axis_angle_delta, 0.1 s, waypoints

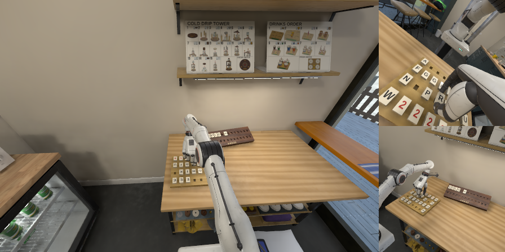R 662 74 62, -1 1 -100, -100 -1 1, 16, tips 22 41 176, 22 95 178, 9 62 93, -14 58 84, -30 58 75. Base. Camera 31 151 805, 82 -6 -57, -7 -100 0

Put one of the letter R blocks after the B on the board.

position: 1.9 -1.1 4.0; rotation: 0.73 -0.20 0.65 26.7; gripper: 0.2; thumb: 0.1 1.1 -0.3; index: 0.1 -1.2 -0.3; middle: 0.0 0.2 -0.3; ring: -0.1 0.2 -0.3; little: 0.0 0.1 -0.3
base: 0.0 0.0 0.0
